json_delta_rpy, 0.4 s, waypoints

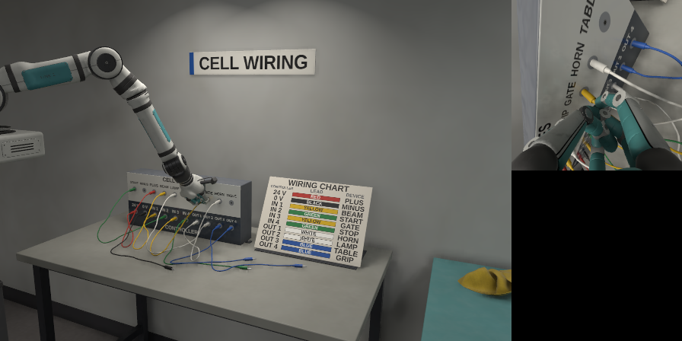R 667 -355 180, 70 -1 -71, -57 59 -57, 15, tips 0 28 98, 8 -1 142, -7 -11 122, -1 5 140, -26 -8 109. Base. Camera -724 -1243 643, 89 42 -20, 43 -90 1

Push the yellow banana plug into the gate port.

{"arm": {"position": {"x": -4.8, "y": -0.9, "z": 0.2}, "rotation": {"roll": 0.0, "pitch": -0.4, "yaw": 0.1}, "grip": 0.11, "thumb": {"thumb_x": 0.0, "thumb_y": -0.7, "thumb_z": 1.7}, "index": {"index_x": -13.3, "index_y": 1.6, "index_z": -8.8}, "middle": {"middle_x": -2.0, "middle_y": -2.1, "middle_z": -3.2}, "ring": {"ring_x": 4.2, "ring_y": -11.3, "ring_z": -8.9}, "little": {"little_x": -0.1, "little_y": 0.0, "little_z": -0.1}}, "base": {"forward": 0.1, "left": 0.0, "turn_left": 0.0}}
